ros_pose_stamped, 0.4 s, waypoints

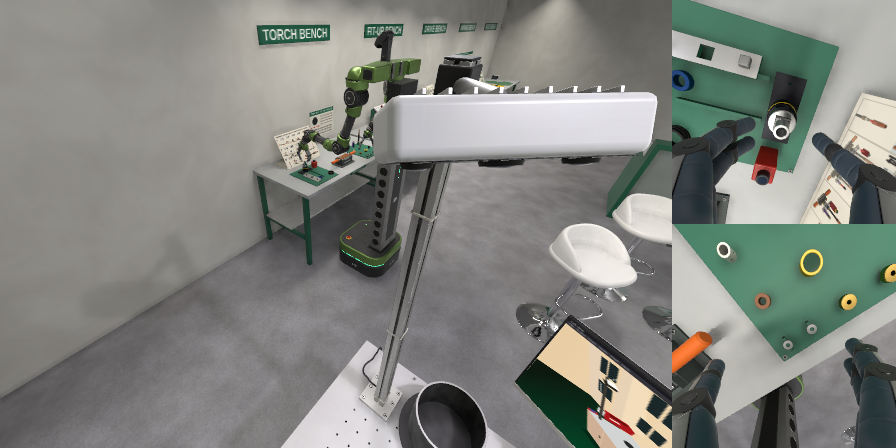R 409 -439 886, 0 0 -100, -50 -87 0, 126, tips 0 -75 146, 12 74 147, -12 74 147. L 620 185 899, 0 0 -100, 99 17 0, 61, tips 0 40 145, 12 -39 146, -12 -39 147. Base. Camera -1017 1737 1866, 51 -62 -59, -77 -64 1
right_pose: {position: {x: 0.4091, y: -0.4386, z: 0.8858}, orientation: {x: -0.966, y: 0.258, z: -0.001, w: 0.001}}
right_gripper: {position: 0.1261}
right_thumb: {thumb_x: 0.0000, thumb_y: -0.0749, thumb_z: 0.1456}
right_index: {index_x: 0.0115, index_y: 0.0737, index_z: 0.1467}
right_middle: {middle_x: -0.0115, middle_y: 0.0737, middle_z: 0.1467}
left_pose: {position: {x: 0.6201, y: 0.1846, z: 0.8989}, orientation: {x: 0.644, y: 0.765, z: -0.002, w: 0.000}}
left_gripper: {position: 0.0615}
left_thumb: {thumb_x: 0.0000, thumb_y: 0.0397, thumb_z: 0.1451}
left_index: {index_x: 0.0115, index_y: -0.0388, index_z: 0.1465}
left_middle: {middle_x: -0.0115, middle_y: -0.0390, middle_z: 0.1466}
base: {forward: 0.0000, left: 0.0000, turn_left: 0.000}

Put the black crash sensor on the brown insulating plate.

right_pose: {position: {x: 0.4091, y: -0.4388, z: 0.8857}, orientation: {x: -0.966, y: 0.258, z: -0.002, w: 0.001}}
right_index: {index_x: 0.0115, index_y: 0.0736, index_z: 0.1468}
left_pose: {position: {x: 0.6187, y: 0.1840, z: 0.8245}, orientation: {x: 0.641, y: 0.768, z: 0.001, w: -0.002}}
left_gripper: {position: 0.0621}
left_thumb: {thumb_x: 0.0000, thumb_y: 0.0400, thumb_z: 0.1451}
left_index: {index_x: 0.0115, index_y: -0.0394, index_z: 0.1467}
left_middle: {middle_x: -0.0115, middle_y: -0.0400, middle_z: 0.1466}
base: {forward: 0.0001, left: 0.0000, turn_left: 0.000}
